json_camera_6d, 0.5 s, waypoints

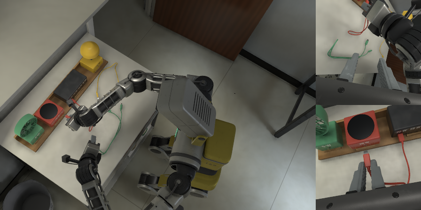R -411 64 1444, -59 5 80, 50 -76 41, 11. L -280 159 1291, -11 -43 89, 43 -83 -35, 40. Base. Camera 1516, 12 -40 -91
{"right": {"position": [-0.411, 0.064, 1.444], "rotation": [-0.635, -0.643, -0.429, 0.496, -0.765, 0.411], "gripper": 0.011}, "left": {"position": [-0.280, 0.159, 1.291], "rotation": [-0.896, -0.348, -0.277, 0.432, -0.831, -0.350], "gripper": 0.040}, "base": [0.000, 0.000, 0.000]}

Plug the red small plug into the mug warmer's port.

{"right": {"position": [-0.434, 0.065, 1.471], "rotation": [-0.631, -0.647, -0.429, 0.503, -0.762, 0.408], "gripper": 0.000}, "left": {"position": [-0.267, 0.174, 1.277], "rotation": [-0.865, -0.400, -0.303, 0.478, -0.841, -0.255], "gripper": 0.040}, "base": [0.000, 0.000, 0.000]}
